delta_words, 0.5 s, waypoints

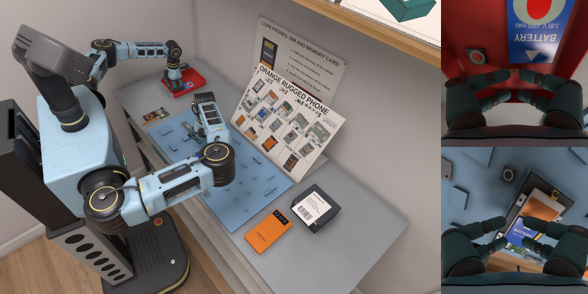R -54 836 694, -1 100 -1, 92 1 -38, 21, tips 19 -18 108, 19 19 108, -19 19 108, -19 -18 108. L -241 894 1108, -11 99 -7, 59 1 -80, 10, tips 19 13 109, 19 -13 109, -19 -13 109, -19 12 109. Base. Camera 900, 0 78 63, 100 -1 0

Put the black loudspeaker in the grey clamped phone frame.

R right 1 away 33 tipnear 1 cw 44 tipleft 3t500500501i500500501m500500501r500500501 L right 0 close 1t500500500i500500500m500501500r500500500 B500500500
